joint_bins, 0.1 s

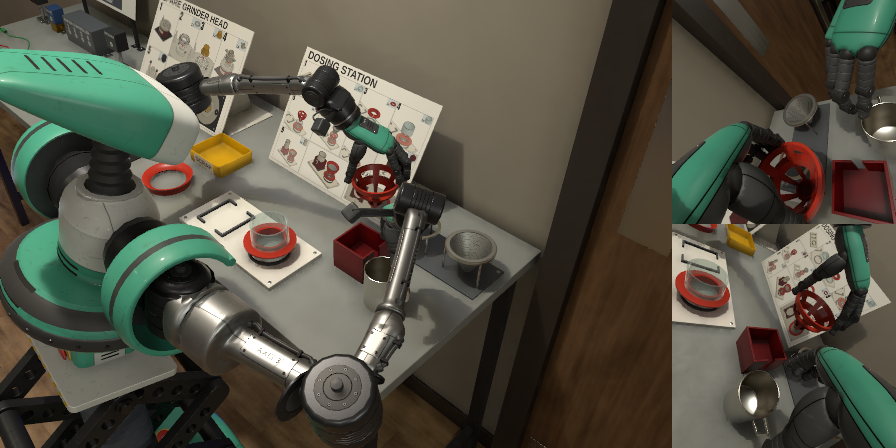R joints 92 81 -64 116 108 -70 -22, 472 -250 156, 0 0 -100, 55 84 0, 96, tips 15 -10 124, 21 103 125, 4 103 125, -12 104 122, -28 103 103. L joints 108 19 -78 86 80 -67 20, 569 -91 187, 3 -2 -100, -65 76 -4, 95, tips 15 8 124, 21 -102 125, 4 -101 125, -12 -97 122, -28 -96 107. Torso joints 163. Base. Camera -152 -876 957, 48 60 -64, 78 -62 0

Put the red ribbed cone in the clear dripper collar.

128 128 128 128 128 128 128 255 128 128 128 128 128 128 128 128 128 128 128 128 128 128 128 126 142 131 145 139 129 116 212 128 128 128 128 128 128 128 128 128 128 128 128 128 128 128 128 128 128 128
